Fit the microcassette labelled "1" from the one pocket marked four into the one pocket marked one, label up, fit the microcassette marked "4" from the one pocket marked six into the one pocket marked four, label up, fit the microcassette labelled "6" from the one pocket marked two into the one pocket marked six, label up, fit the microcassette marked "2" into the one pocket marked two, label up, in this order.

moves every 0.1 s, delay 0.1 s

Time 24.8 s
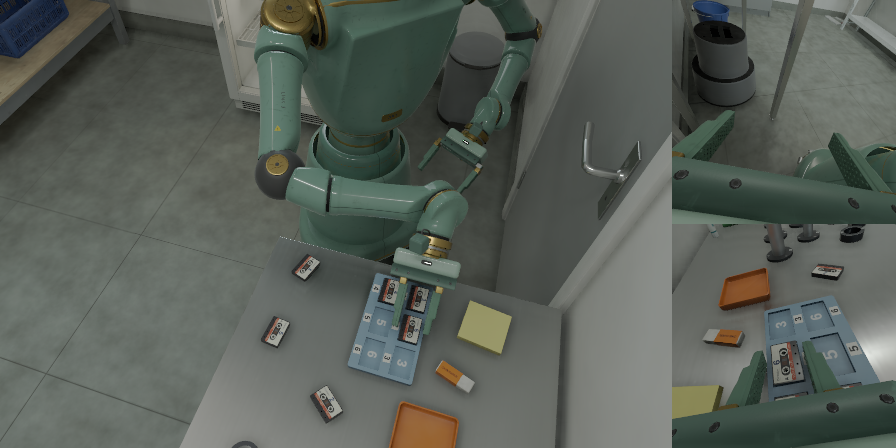C553 R531695345474554420405499530043e475660404 L564735466437551442431496572110e628690561

R500500500500500500495
hold
R500500501500500500495
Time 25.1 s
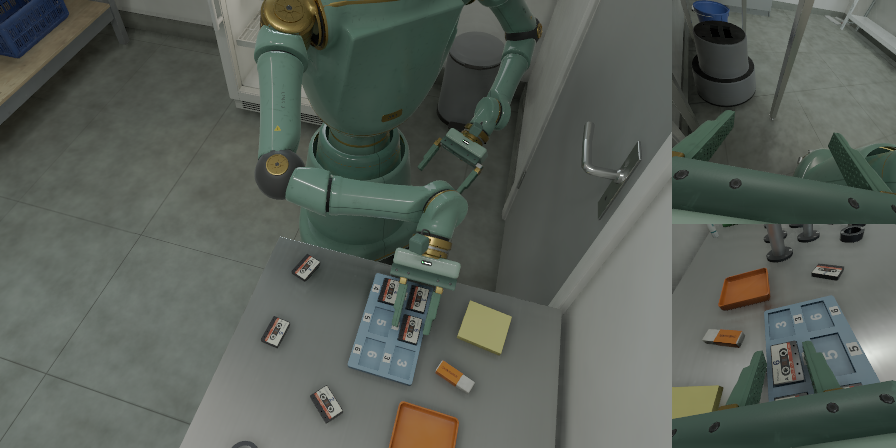C553 R531695345474554420405499530038e475660404 L564735466437551442431496572110e628690561

R500500501
R500500501500500500495
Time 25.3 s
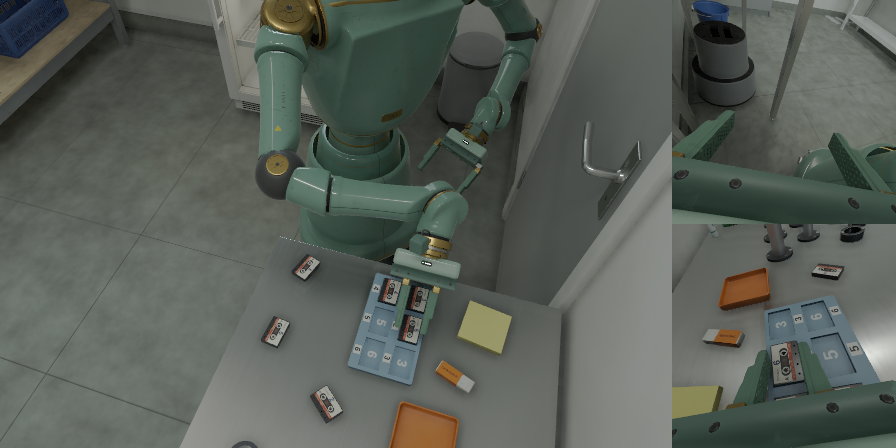C553 R531695345474554420405499530033e475660404 L564735466437551442431496572110e628690561

hold
hold
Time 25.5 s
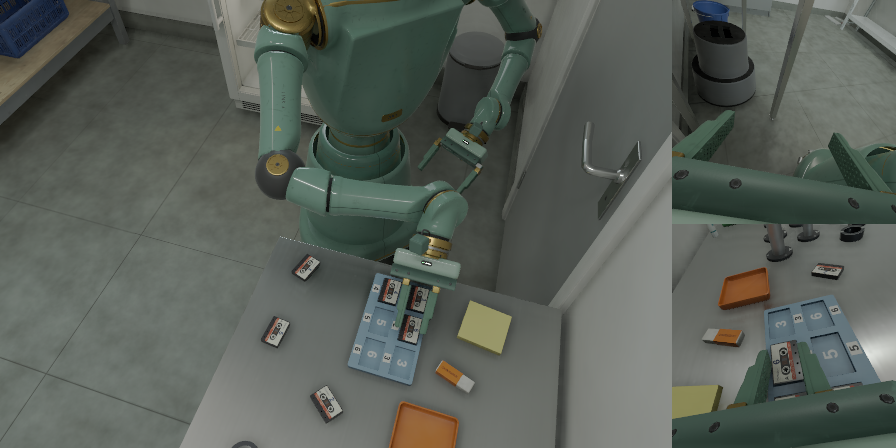C553 R531695345474554420405499530032e475660404 L564735466437551442431496572110e628690561

hold
R500499500500500500495
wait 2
R500494501
R498488500
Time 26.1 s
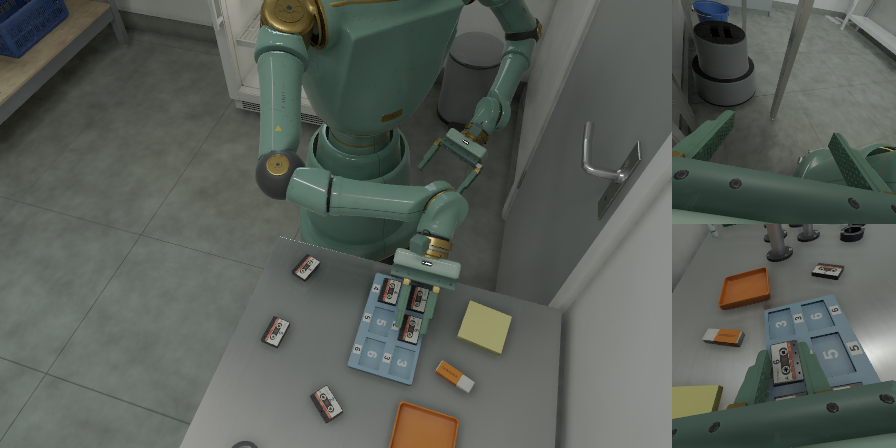C553 R531695345474554420405499530032e475660404 L564735466437551442431496572110e628690561

R490483494e491489496
R481483488
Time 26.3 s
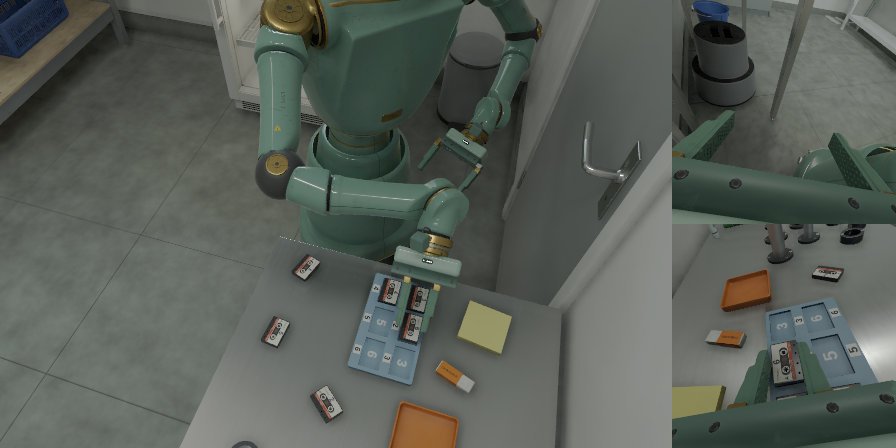C553 R531693345474554420405499530032e475659404 L564735466437551442431496572110e628690561

R470487481
R462495477
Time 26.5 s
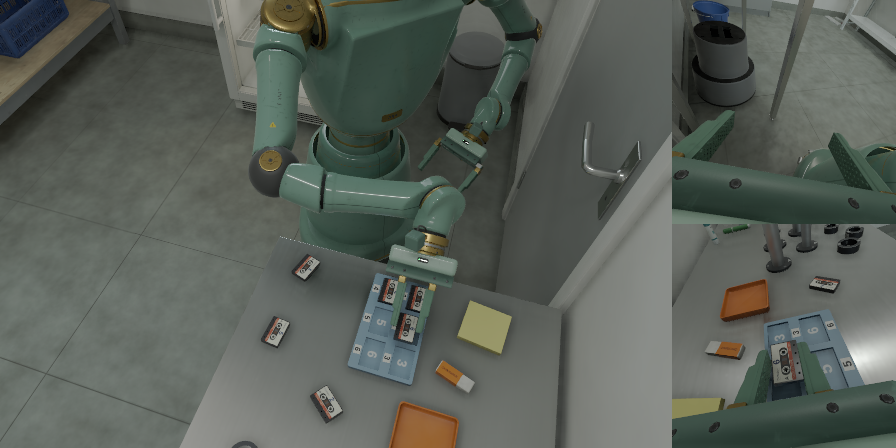C553 R528690343474554420405499530032e471657403 L564735466437551442431496572110e628690561

R467504480
R478510487
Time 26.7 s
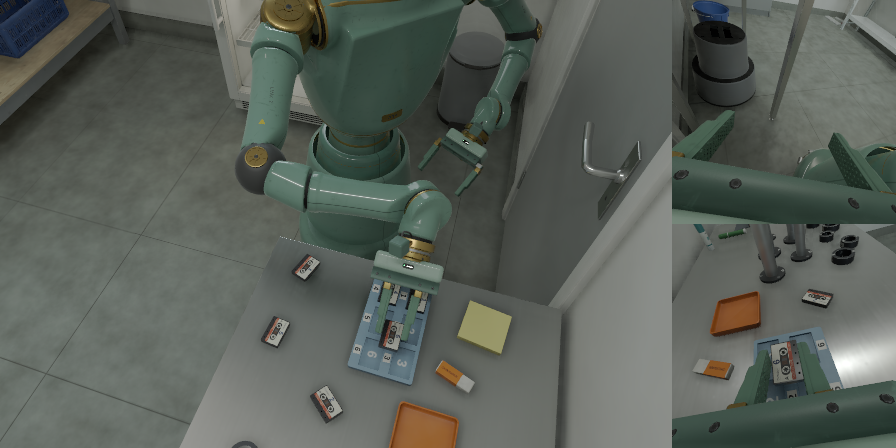C553 R520688338474554420405499530032e465655403 L564735466437551442431496572110e629690561

R490511494
R497508498
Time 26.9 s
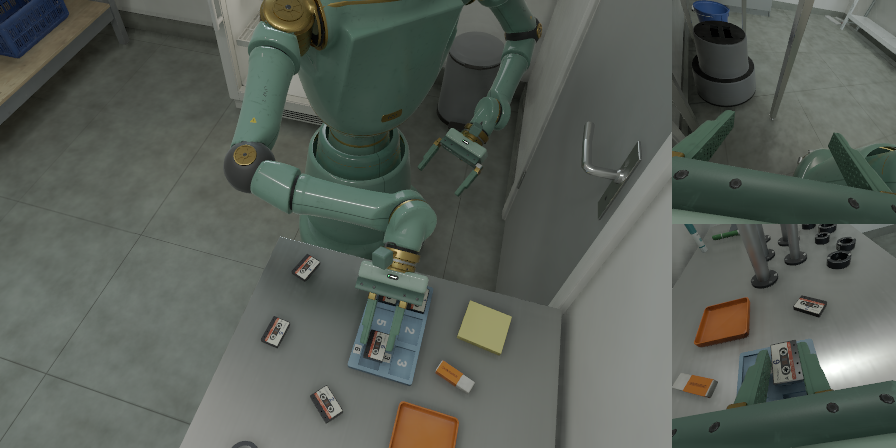C553 R515691335474554420405499530032e462654404 L564735466437551442431497572110e628690561

R500505500
hold
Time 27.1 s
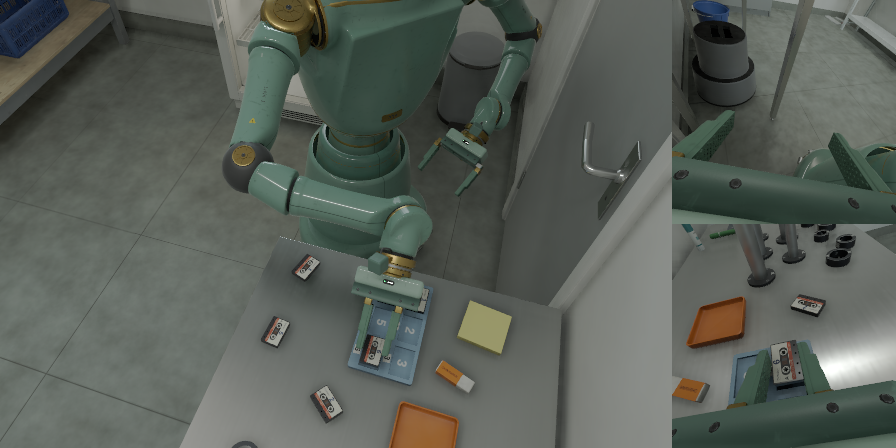C553 R514693334474554420405499530032e461655404 L564735466437551442431496572110e628690561

hold
hold
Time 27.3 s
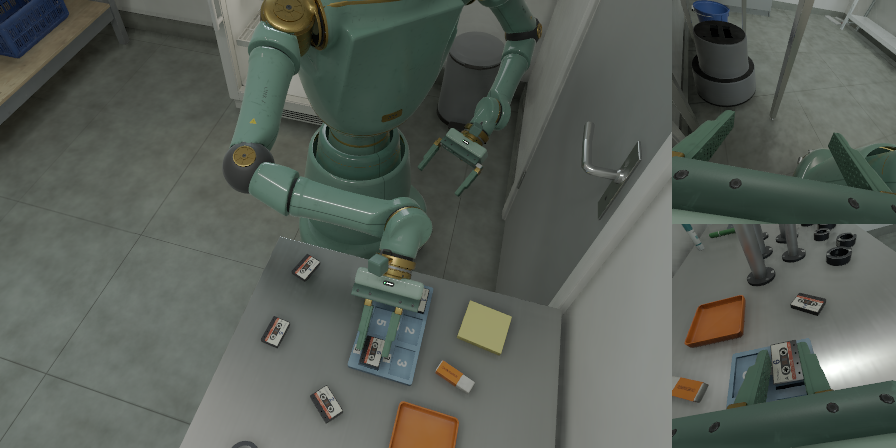C553 R514693334474554420405499530032e461655404 L564735466437551442431496572110e628690561

R500501501
R499502501
R499503501
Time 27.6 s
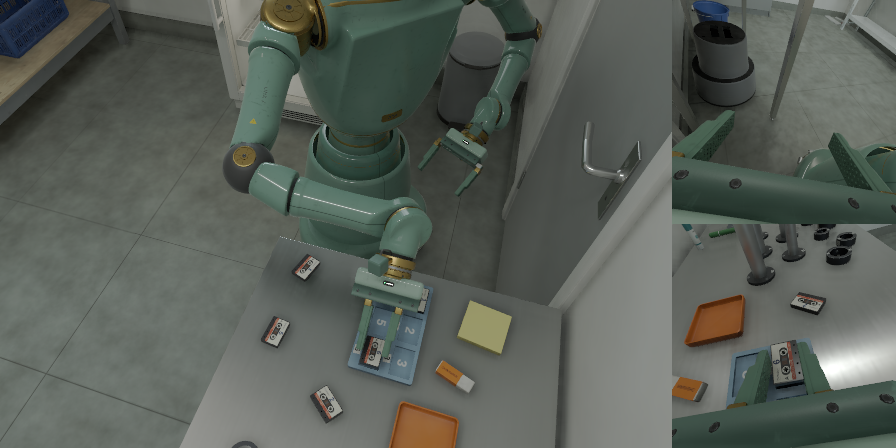C553 R514694334474554420405499530032e461655404 L564735466437551442431496572110e628690561

R500503501
R500504501
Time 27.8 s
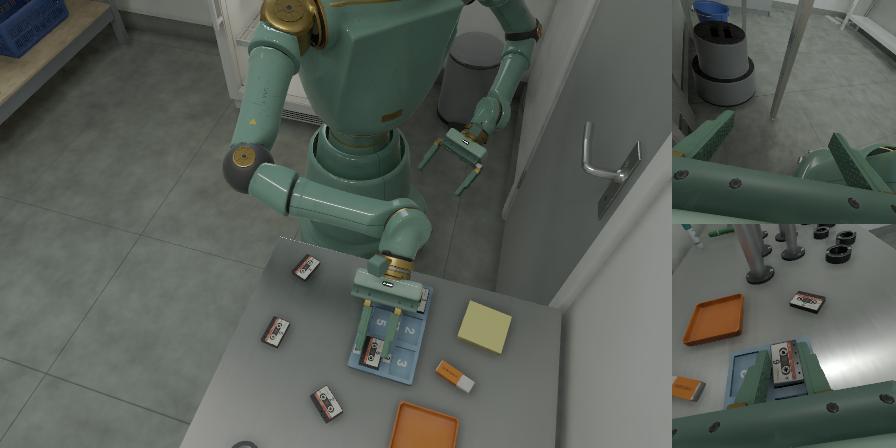C553 R514694334474554420405499530032e461656404 L564735466437551442431496572110e628690561

R500503500
hold
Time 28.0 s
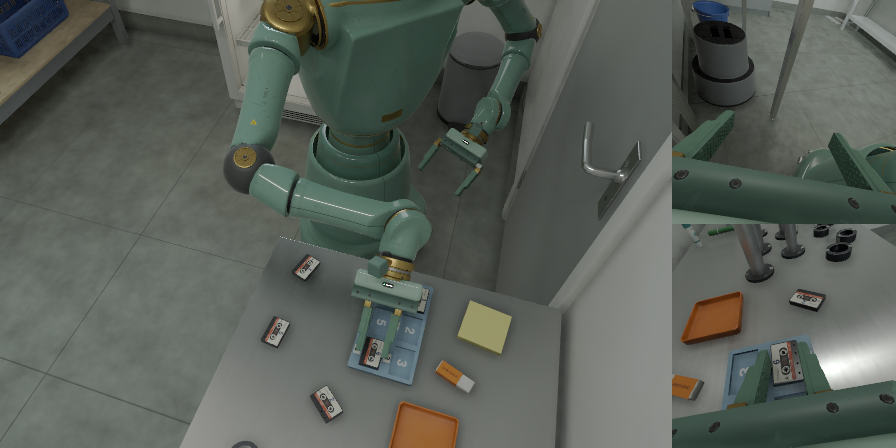C553 R514695334474554420405499530032e461656404 L564735466437551442431496572110e628690561

hold
hold
R500500501499500500511
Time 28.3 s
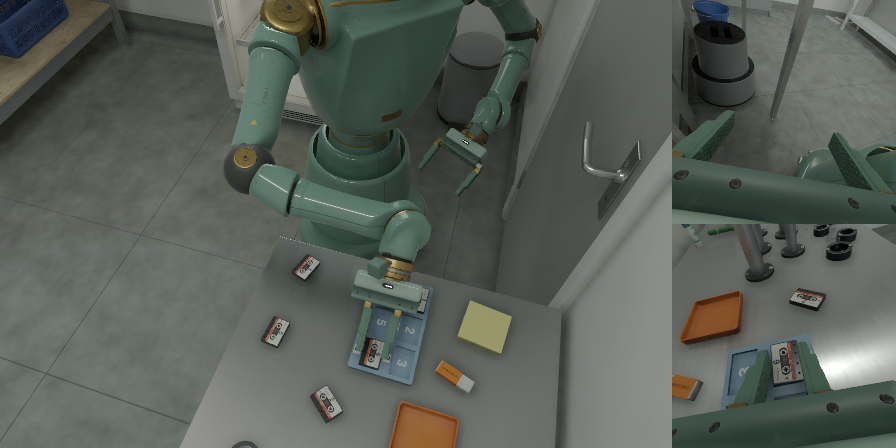C553 R514696334474554420405499530032e462656404 L564735466437551442431496572110e628690561

hold
hold
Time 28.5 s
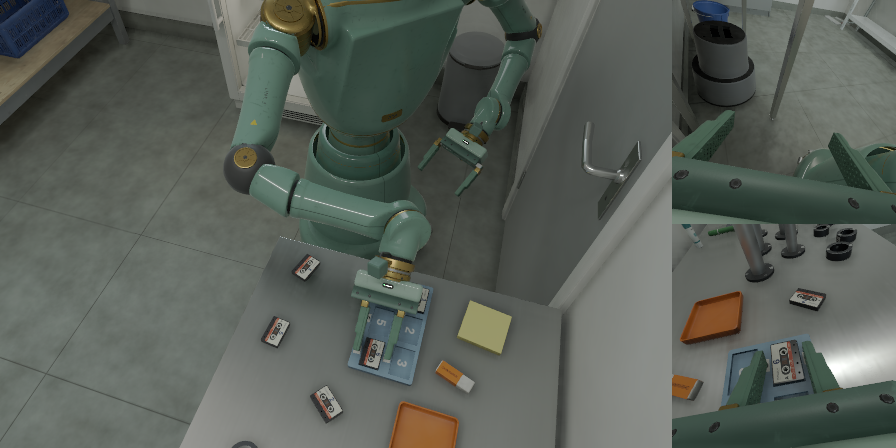C553 R514696334474554420405500530043e462656404 L564735466437551442431496572110e628690561

hold
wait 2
R499491500
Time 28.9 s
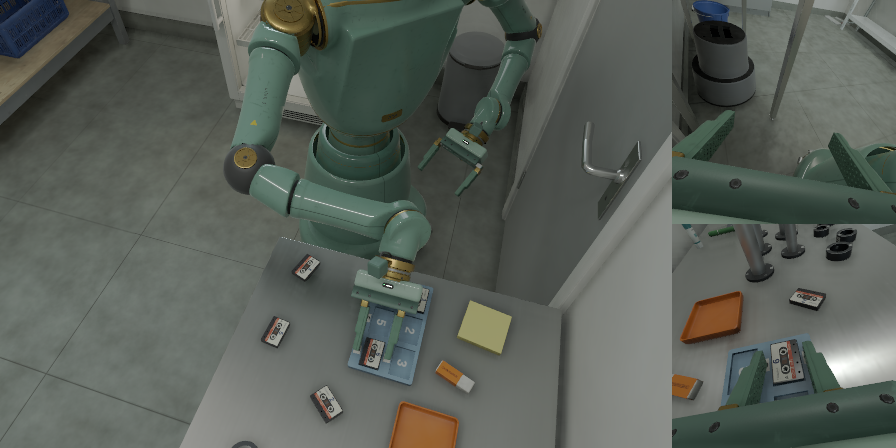C553 R514696334474554420405500530043e462656404 L564735466437551442431496572110e628690561

R499483499500499499500
R496479495500494499500
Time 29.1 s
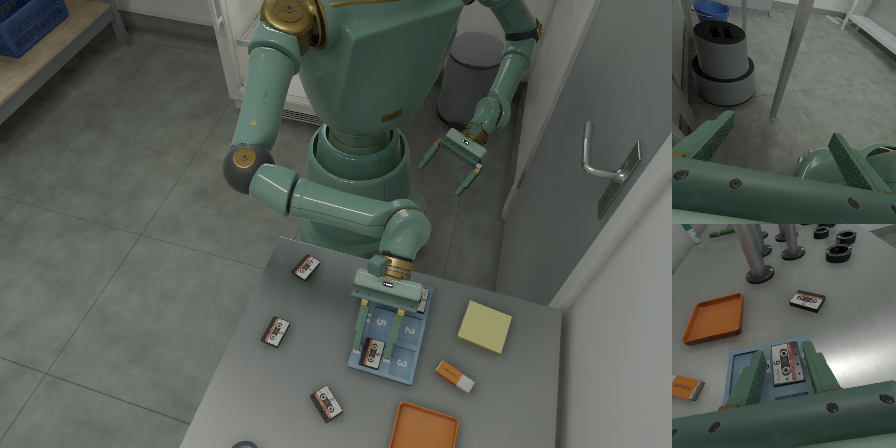C553 R514693334474554420405500530043e461656404 L564735466437551442431496572110e628690561

R492480490501489500505
R488487486501485501500
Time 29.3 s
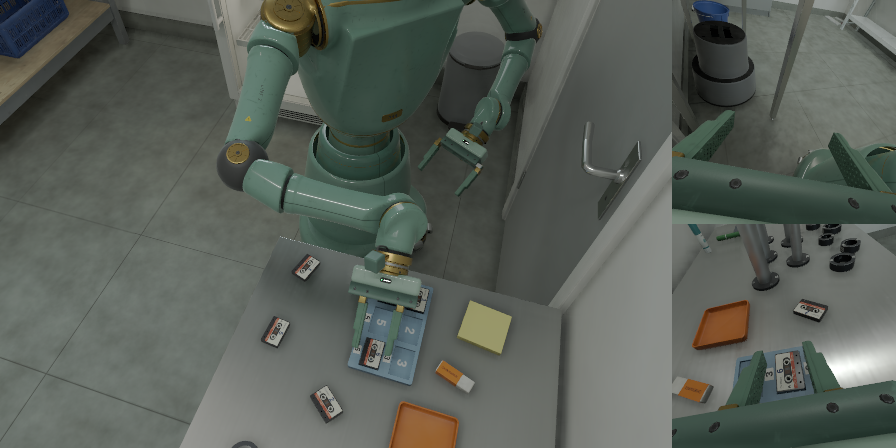C553 R513689333479554418403500525044e459654404 L564735466437551442431496572110e628690561

R487494485501483500500
R487499485500482500500
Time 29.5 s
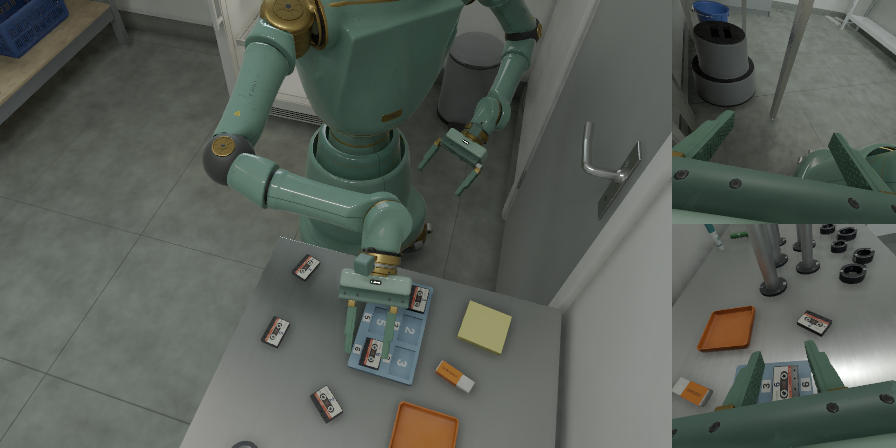C553 R511687330488555417401499514048e453651405 L564735466437551442431496572110e628690561

R487499485500481500500
R487500485500481500500
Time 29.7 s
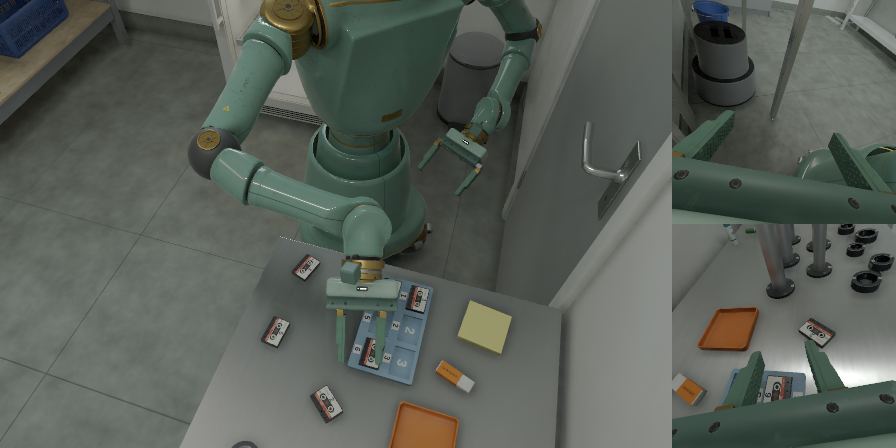C553 R508687327499555416400499501048e447649406 L564735466437551442431496572110e629690561

R487500486501481500505
R486500486501481500500
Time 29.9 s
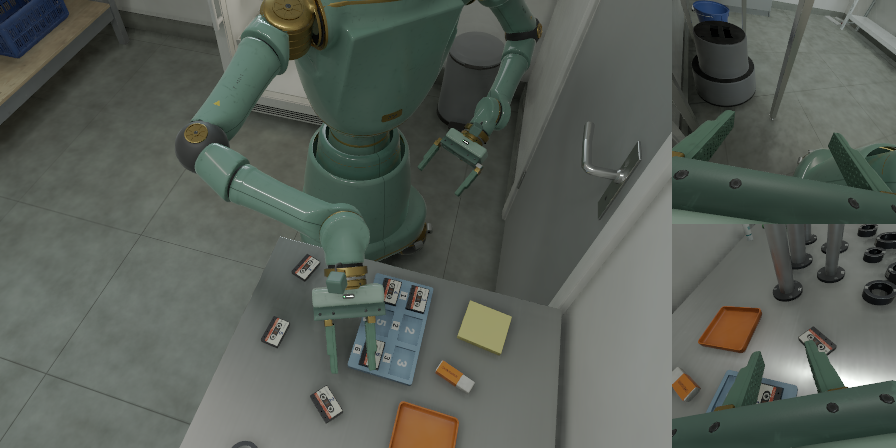C553 R506687323510555417401499488050e442647408 L564735466437551442431496572110e629690561

R486500486501481500500
R486501486500481500500
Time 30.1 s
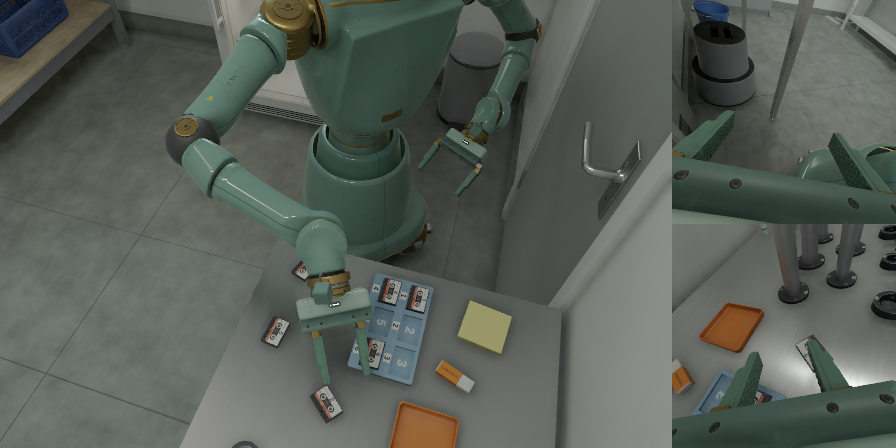C553 R503687320520556420403499475053e438645410 L564735466437551442431496572110e629690561

R487501487500482499500
R487503489501483499500
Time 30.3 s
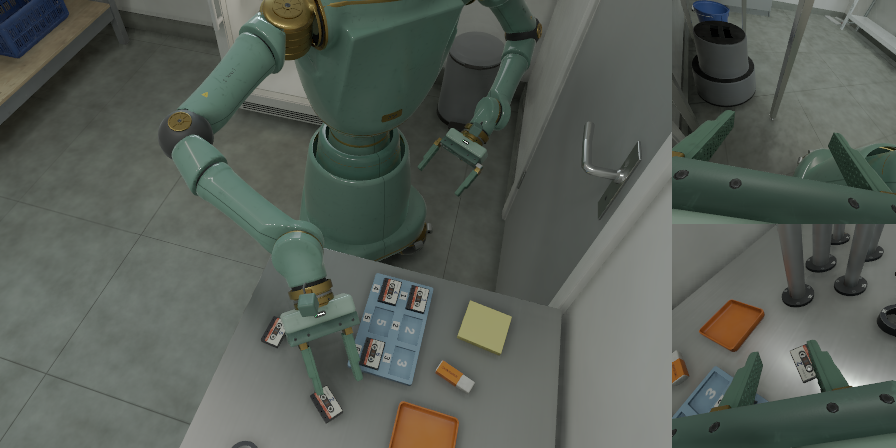C553 R500688318531556423408499462053e435644411 L564735466437551442431497572110e628690561

R488505489500486500500
R492509492499491500500e503495497
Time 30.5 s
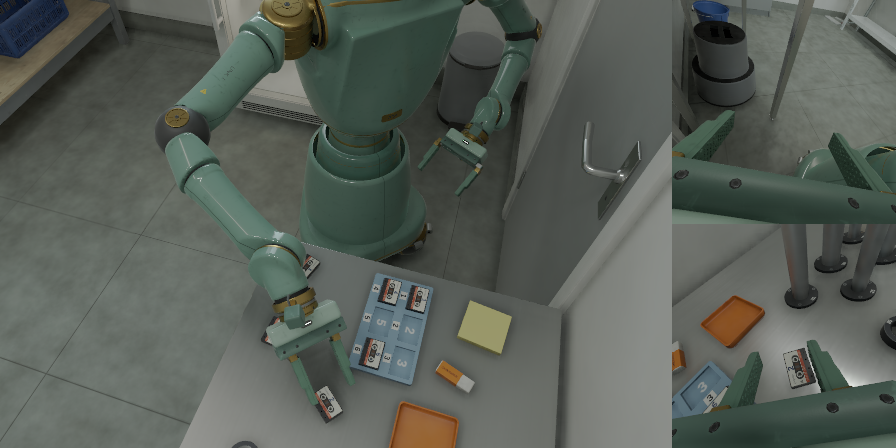C553 R498689315540557428413501452053e434642412 L564735466437551442431497572110e628690561

R496512496499495500500
R498508499
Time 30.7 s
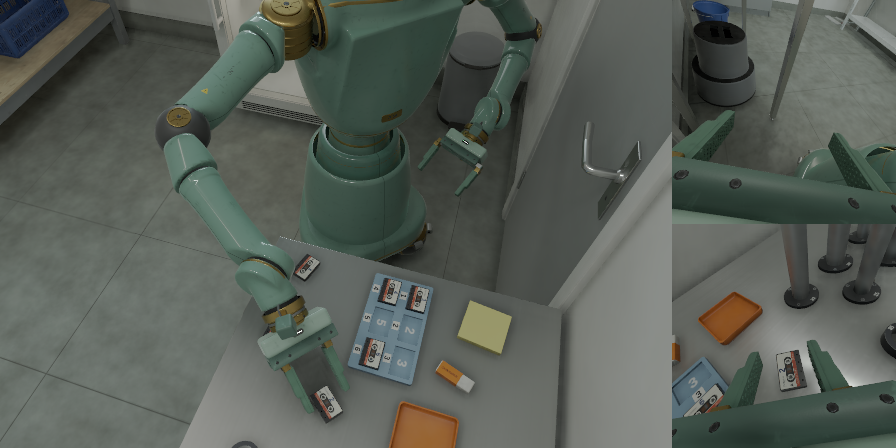C553 R497691314544556430415500447053e435641411 L564735466437551442431497572110e628690561

hold
hold
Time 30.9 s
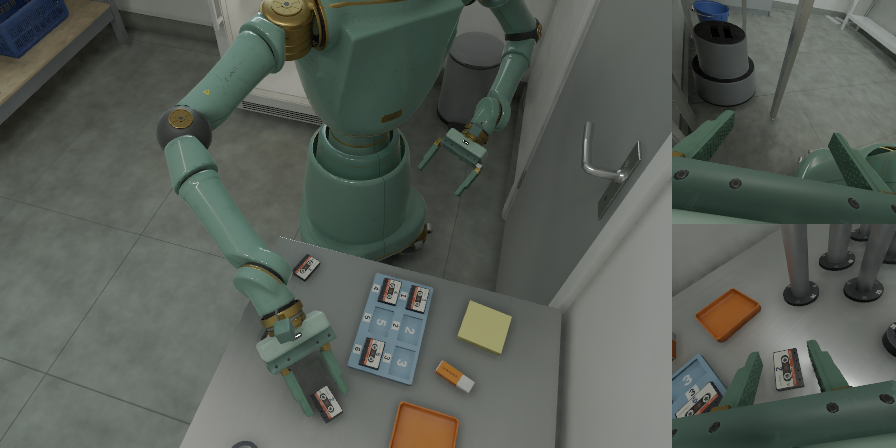C553 R496693313545556430416500446053e435641411 L564735466437551442431497572110e629690561

hold
R500505501
R500509502
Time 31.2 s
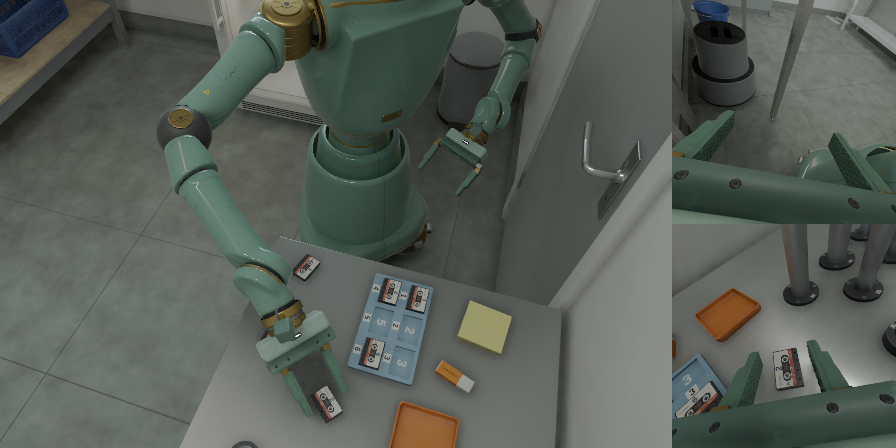C553 R496693314545556430416500446053e435641411 L564735466437551442431496572110e629690561

R500510502
R501507501500500500495
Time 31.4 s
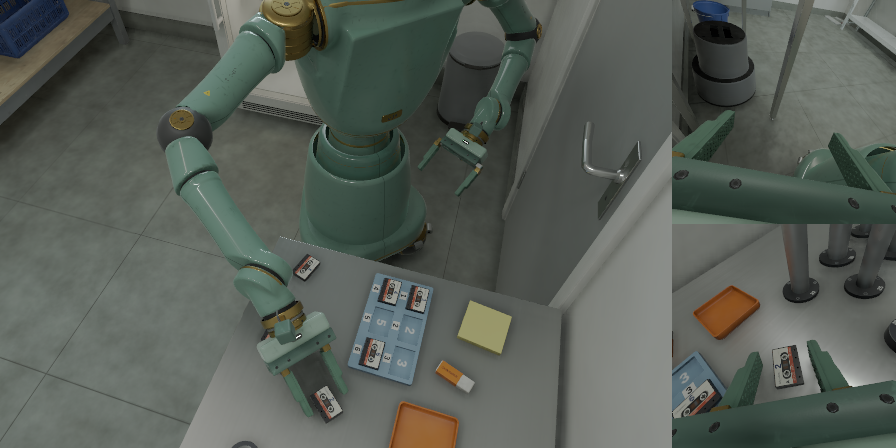C553 R496695314545556430416500446053e435642411 L564735466437551442431496572110e629690561

R501505501
R500503501500500500495
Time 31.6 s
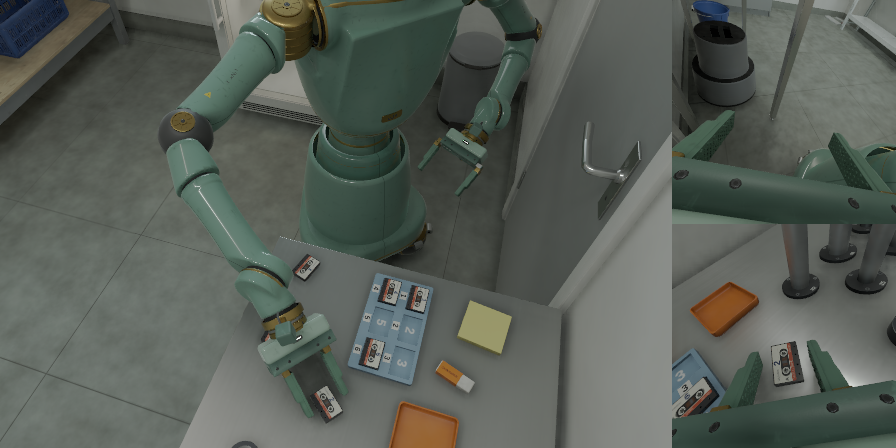C553 R496696314545556430416500446048e436643411 L564735466437551442431497572110e629690561

hold
R500499500500500500495
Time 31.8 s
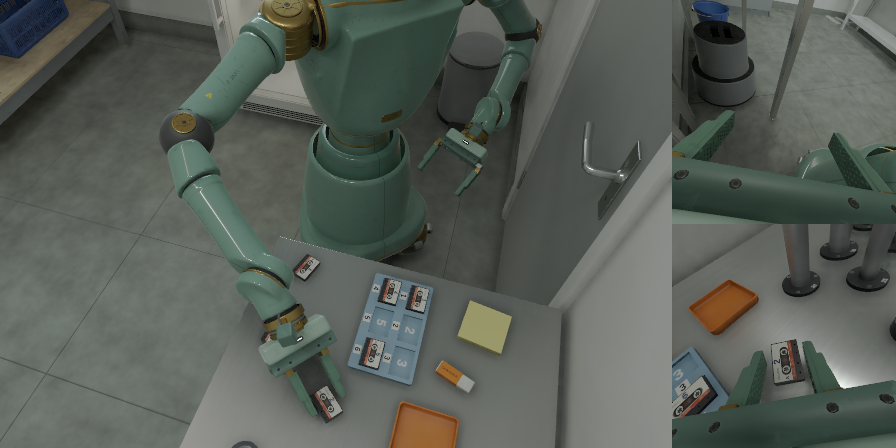C553 R497697314545556430416500446043e436643411 L564735466437551442431496572110e629690561

hold
R500499500500499500495
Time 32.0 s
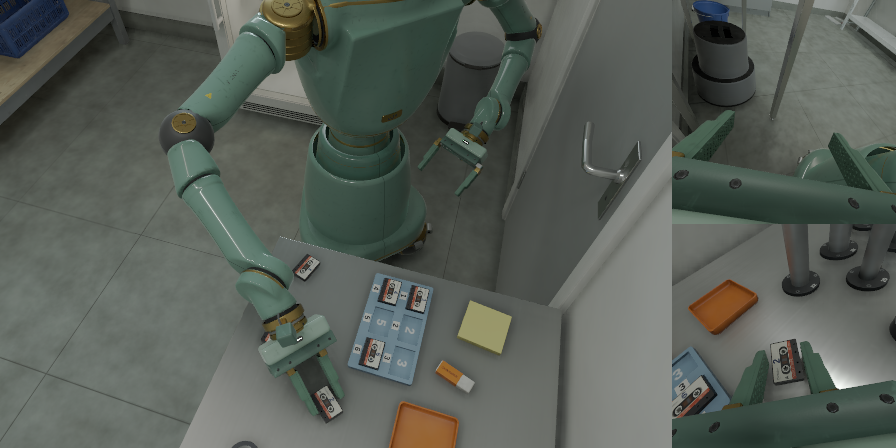C553 R496697314545556430416500446038e436643411 L564735466437551442431497572110e629690561

hold
R500499501500500500495
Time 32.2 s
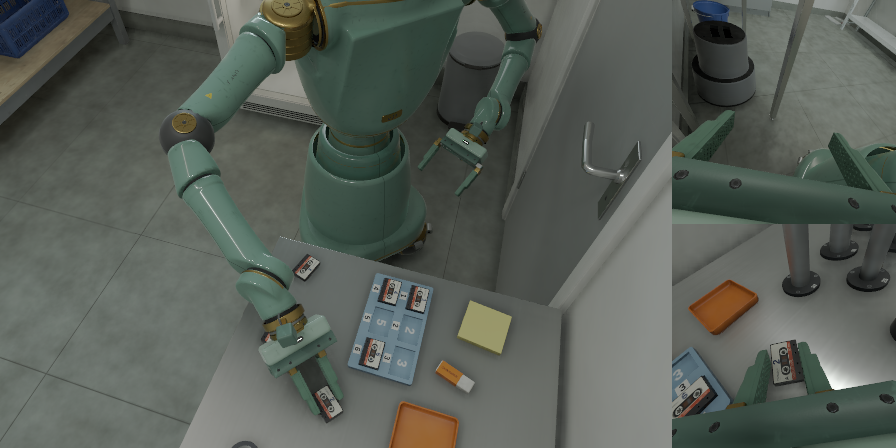C553 R497697314545556431416500446033e436643411 L564735466437551442431496572110e629690561

hold
R500499501500500500495
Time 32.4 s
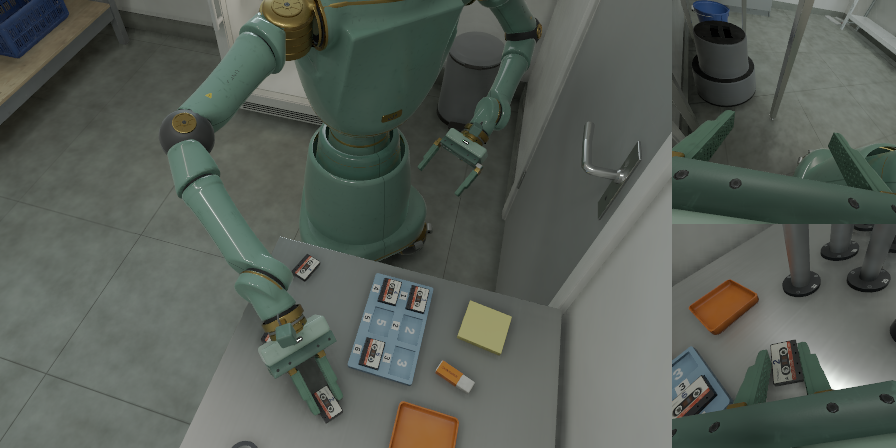C553 R496697314545556431416500446032e436643411 L564735466437551442431496572110e629690561

hold
hold
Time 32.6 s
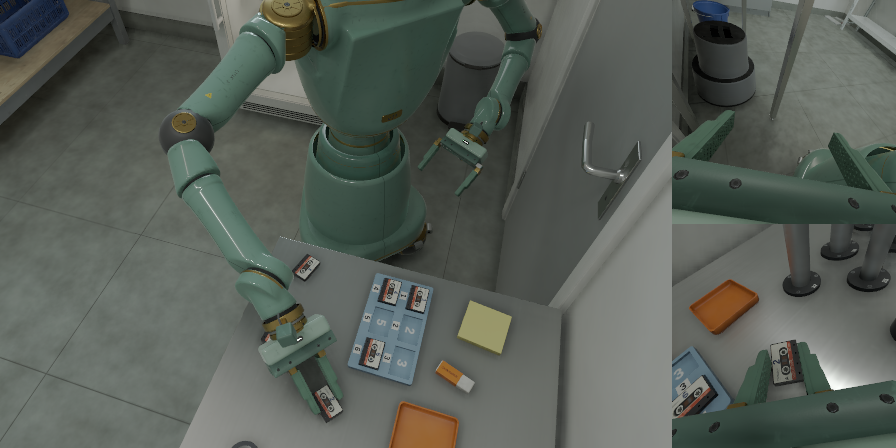C553 R496697314545556431416500446032e436643411 L564735466437551442431496572110e629690561

R500494500
R500488501500501500500
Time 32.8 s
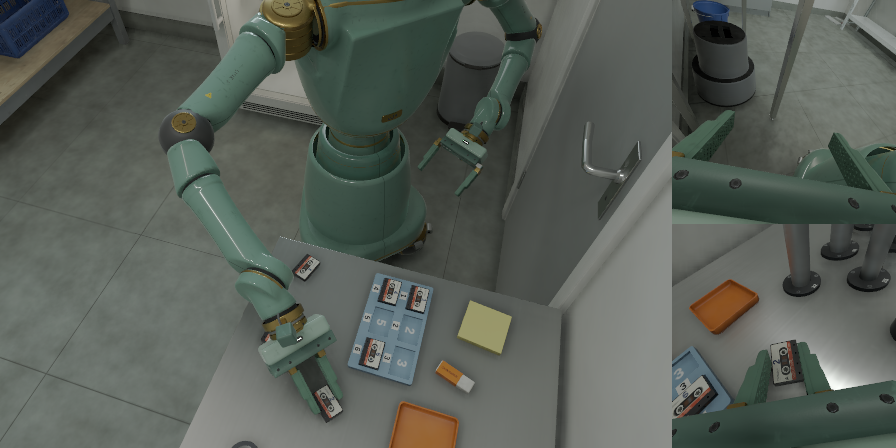C553 R496697314545556431416500446032e436643411 L564735466437551442431496572110e629690561

R504480504500503500500
R509475507500506500500
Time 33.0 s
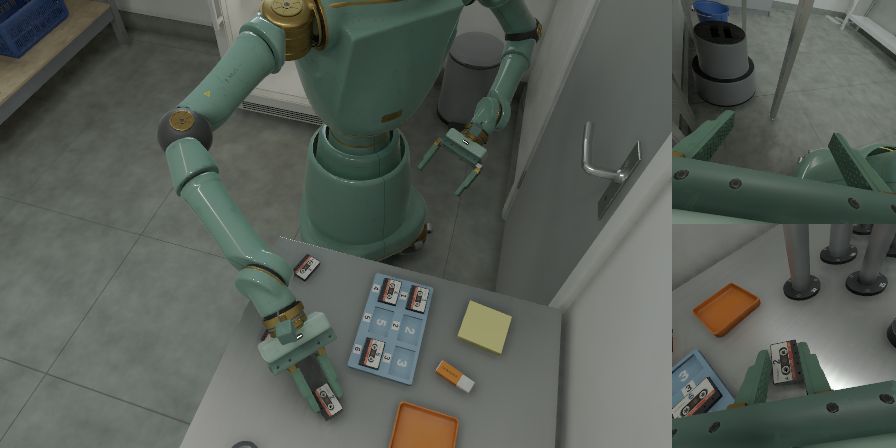C553 R497694314544556430416500446032e435642411 L564735466437551442431496572110e629690561

R516480513501510500500
R521489518501515500500
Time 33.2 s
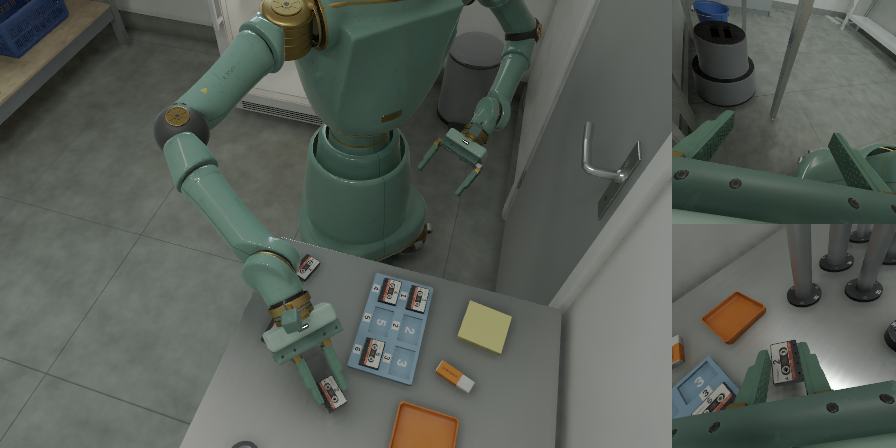C553 R499689316541556428413500451032e434641412 L564735466437551442431496572110e629690561

R525495521500518500500
R526496522500519500500
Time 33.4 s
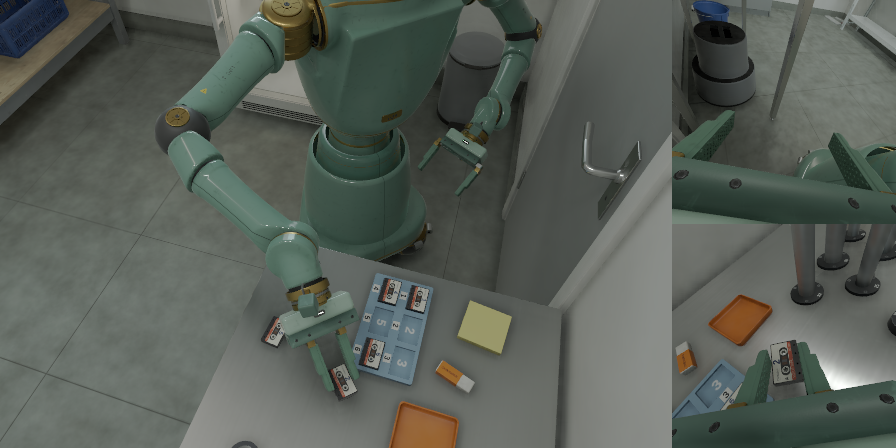C553 R504687320532557424408500461032e434641411 L564735466437551442431496572110e629690561

R527498523500520500500
R527498523500520500500
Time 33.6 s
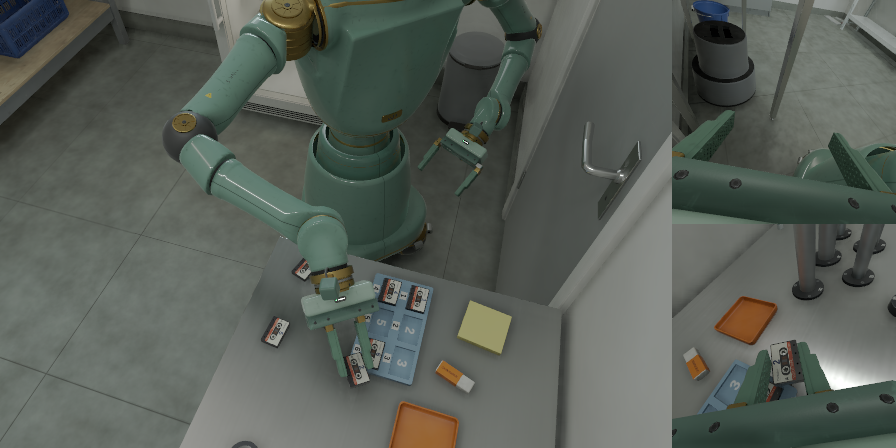C553 R509686325522557421404500474032e437643410 L564735466437551442431496572110e629690561

R527499523500519500500
R526499524501519500500
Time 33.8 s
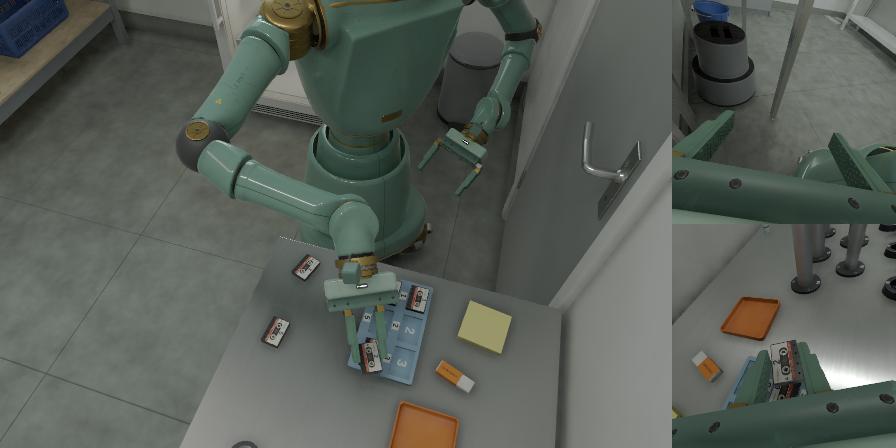C553 R514686330510556418401500487032e443645407 L564735466437551442431496572110e629690561

R526500525501519500500
R527500525501519500500
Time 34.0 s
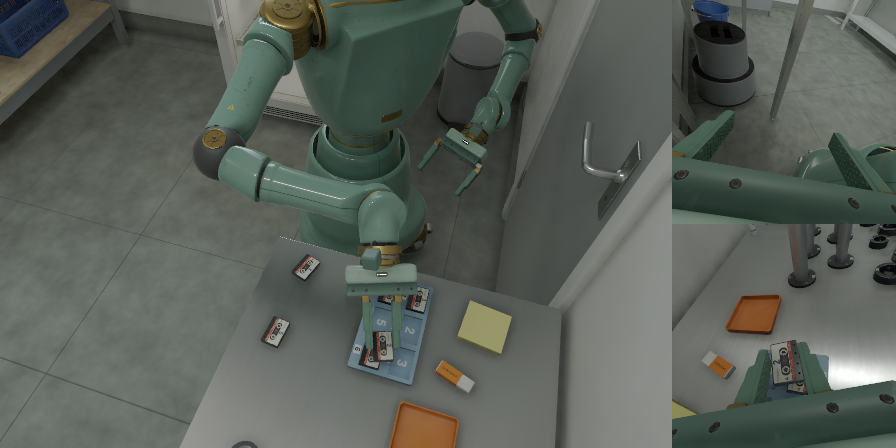C553 R520685334500557418400500501032e450647405 L564735466437551442431497572110e629690561

R526503525501519500500e548509493
R524507523501517501500e546509496
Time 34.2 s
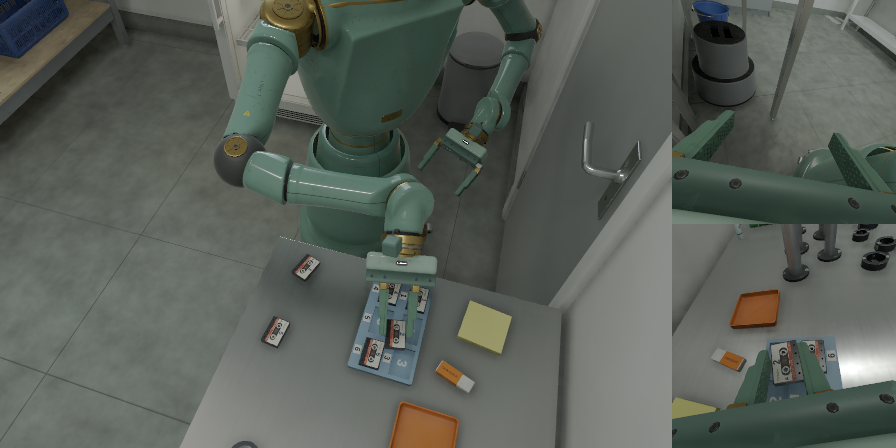C553 R525685339489557418401501514032e459650403 L564735466437551442431496572110e628690561

R517514517501512501500
R510520510501507501500
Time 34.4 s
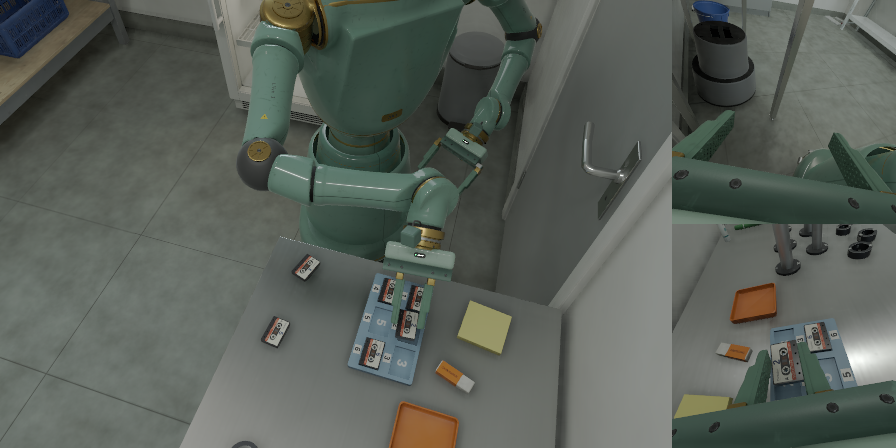C553 R530687344479557420403500525032e468651402 L564735466437551442431496572110e628689561

R503518505
R501512503500501500500
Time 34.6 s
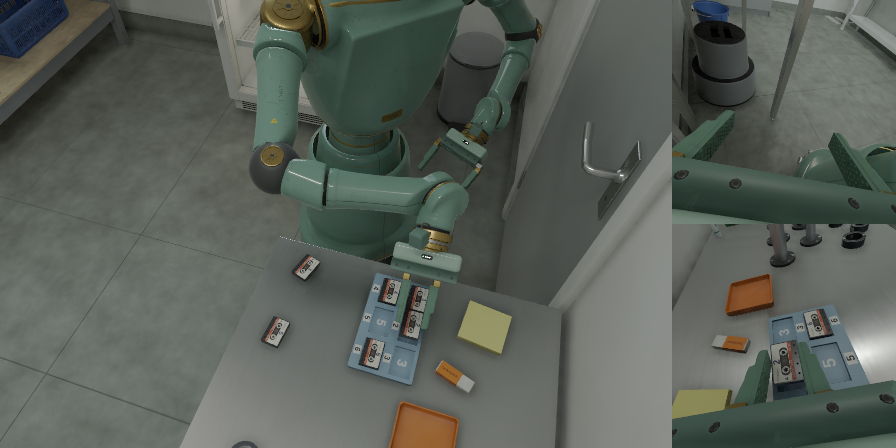C553 R531691345476557421404500529032e473654402 L564735466437551442431496572110e628690561

R500505501
hold
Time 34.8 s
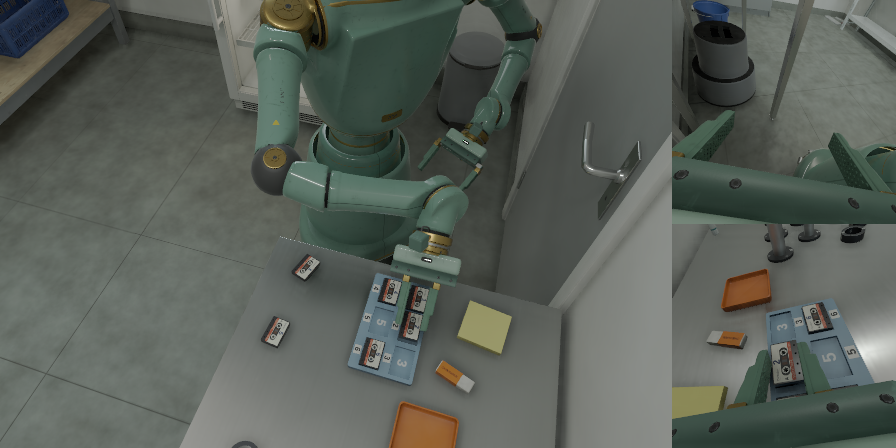C553 R531693345476557421404500530032e474655402 L564735466437551442431496572110e628690561

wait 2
R500501500
R499502500
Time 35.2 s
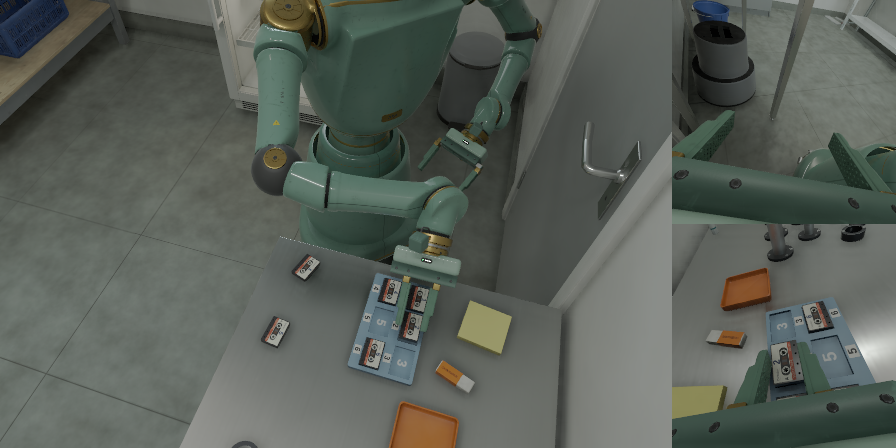C553 R531693345476557421404500529032e474655403 L564735466437551442431496572110e628690561

R499503500
R499503500
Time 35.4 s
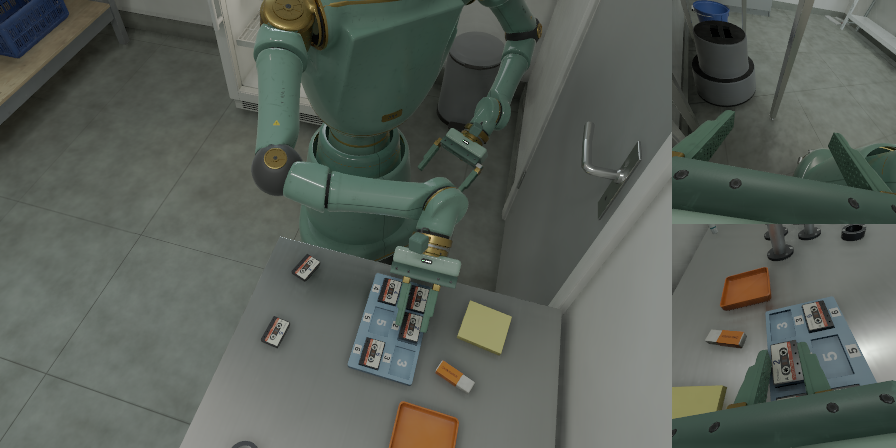C553 R531694345476557421404500529032e474655403 L564735466437551442431496572110e628690561

R500504500
R500503500
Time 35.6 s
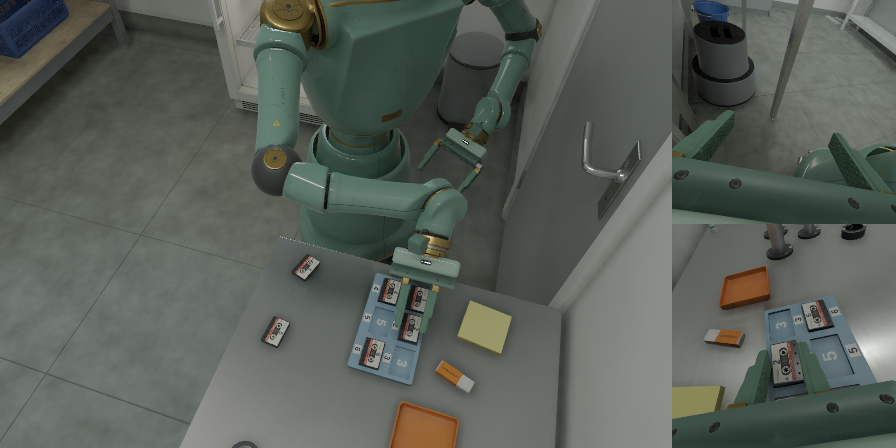C553 R531695345476557421404500529032e474656403 L564735466437551442431496572110e628690561

R500502501
R500500501
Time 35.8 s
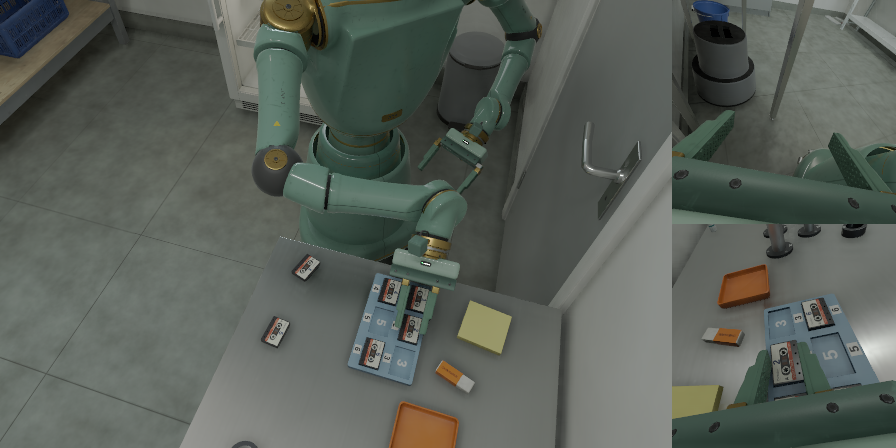C553 R531695345476557421404500529032e474656403 L564735466437551442431496572110e628690561

hold
hold
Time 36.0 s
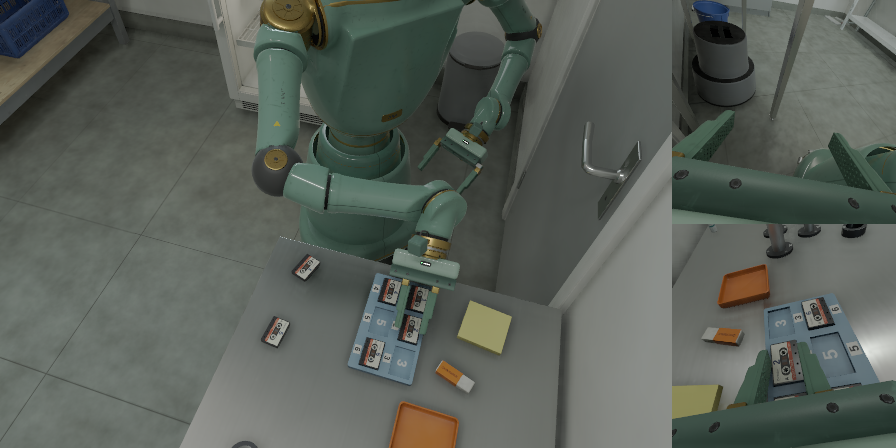C553 R531696345476557421404500529032e474656403 L564735466437551442431497572110e628690561

R500500500500500500511
hold
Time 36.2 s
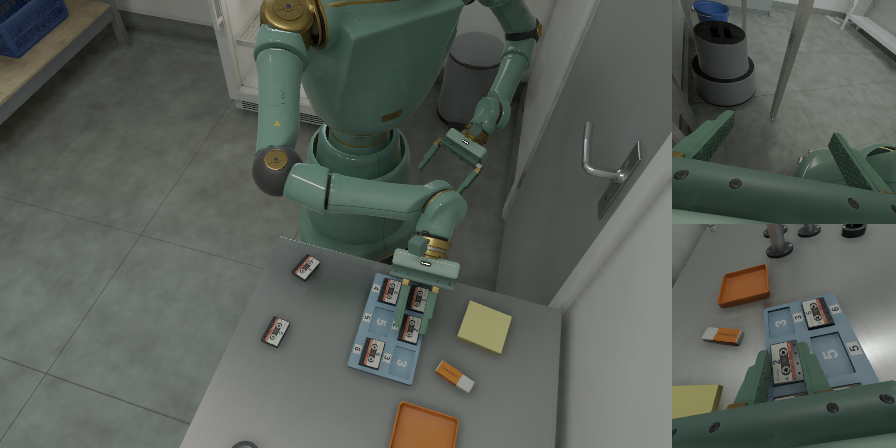C553 R531696345476557421404500529032e474656403 L564735466437551442431496572110e628690561

hold
hold
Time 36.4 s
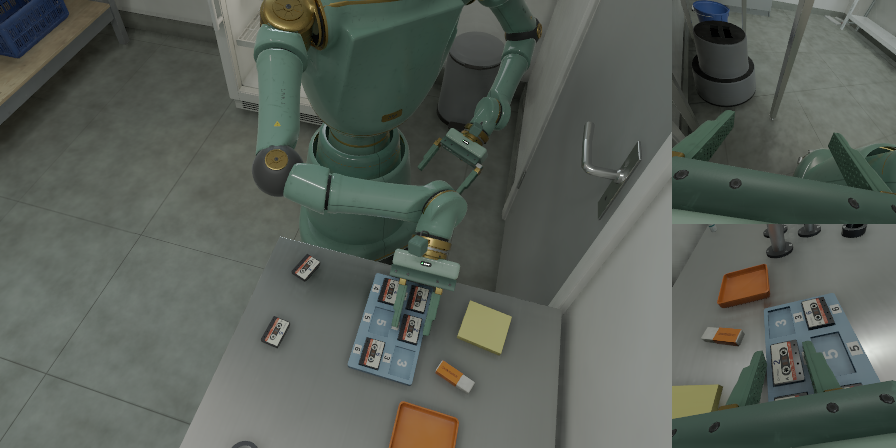C553 R531696345476557421404500529043e474656403 L564735466437551442431496572110e628690561

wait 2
R500492501
R500484501
